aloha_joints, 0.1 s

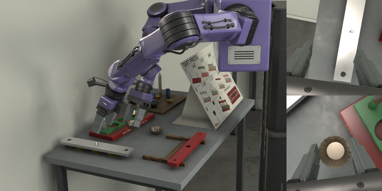R joints 85 19 60 105 34 55 52, 447 32 71, 34 29 -90, 64 -77 0, 53. L joints 107 54 46 112 55 45 35, 525 222 133, 39 -16 -91, -37 -93 0, 74. Torso joints 829. Base. Camera 234 1738 723, 9 -95 -30, -100 -8 -4
[1.863, 0.947, 0.802, 1.955, 0.963, 0.786, 0.613, 0.79, 1.482, 0.337, 1.054, 1.828, 0.588, 0.962, 0.910, 0.57, 0.829, 0.000, 0.000, 0.000]

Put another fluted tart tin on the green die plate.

[1.863, 0.948, 0.802, 1.955, 0.963, 0.787, 0.613, 0.79, 1.546, 0.434, 1.064, 1.781, 0.754, 0.892, 0.764, 0.53, 0.829, 0.000, 0.000, 0.000]
